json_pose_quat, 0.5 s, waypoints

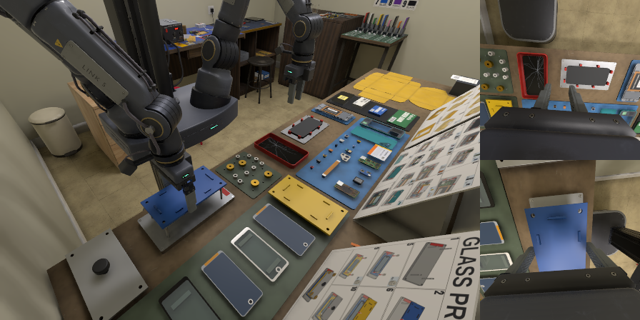R 376 -218 86, 0 0 -100, -100 -1 0, 104. L 349 301 172, 0 0 -100, 1 100 0, 35. Base. Camera 755 -377 533, -54 54 -65, 70 72 1
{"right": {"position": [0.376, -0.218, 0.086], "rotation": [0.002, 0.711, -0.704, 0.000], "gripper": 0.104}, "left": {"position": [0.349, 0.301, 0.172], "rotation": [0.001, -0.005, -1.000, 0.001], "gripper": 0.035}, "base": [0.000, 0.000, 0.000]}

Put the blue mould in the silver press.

{"right": {"position": [0.376, -0.218, 0.081], "gripper": 0.094}, "left": {"rotation": [0.000, 0.000, -1.000, 0.000]}}
